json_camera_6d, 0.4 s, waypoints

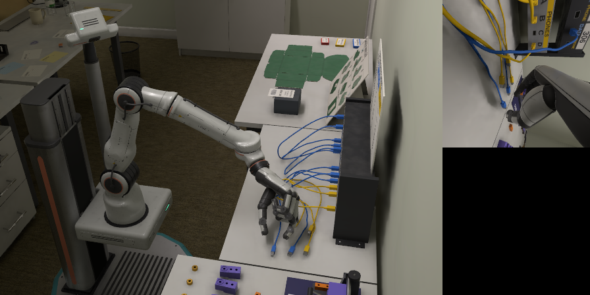R 171 260 1576, -19 95 -26, 96 13 -24, 26, tips 21 33 177, 22 100 178, 8 61 106, -14 57 94, -31 55 85. Base. Camera 1144, -3 -83 -55
{"arm": {"position": [0.171, 0.260, 1.576], "rotation": [0.197, 0.292, 0.936, 0.962, 0.125, -0.241], "gripper": 0.026, "thumb": [0.021, 0.033, 0.177], "index": [0.022, 0.100, 0.178], "middle": [0.008, 0.061, 0.106], "ring": [-0.014, 0.057, 0.094], "little": [-0.031, 0.055, 0.085]}, "base": [0.000, 0.000, 0.000]}

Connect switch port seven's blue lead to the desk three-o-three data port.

{"arm": {"position": [0.169, 0.267, 1.574], "rotation": [0.197, 0.292, 0.936, 0.963, 0.123, -0.241], "gripper": 0.013, "thumb": [0.021, 0.043, 0.177], "index": [0.022, 0.092, 0.179], "middle": [0.008, 0.061, 0.106], "ring": [-0.014, 0.057, 0.094], "little": [-0.030, 0.055, 0.085]}, "base": [0.000, 0.000, 0.000]}
